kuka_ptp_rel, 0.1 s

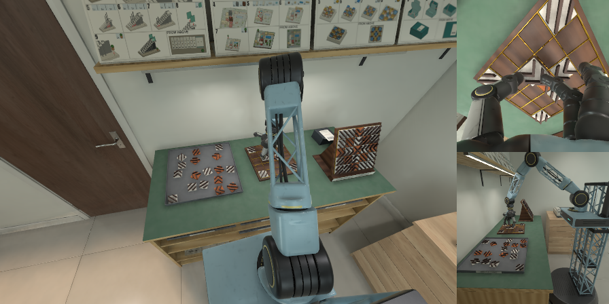R joints 9 48 -16 100 22 35 6, 696 -247 82, 0 0 -100, 71 -70 0, 33, tips 0 -31 176, 30 95 176, 0 25 178, -30 95 176. Torso joints 649. Base. Head -14 47. Camera 17 183 920, 66 -17 -73, -24 -97 0

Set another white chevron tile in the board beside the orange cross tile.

PTP_REL {A1 0.06, A2 -0.01, A3 0.05, A4 0.15, A5 0.02, A6 -0.15, A7 -0.08}
GRIP(18.1)
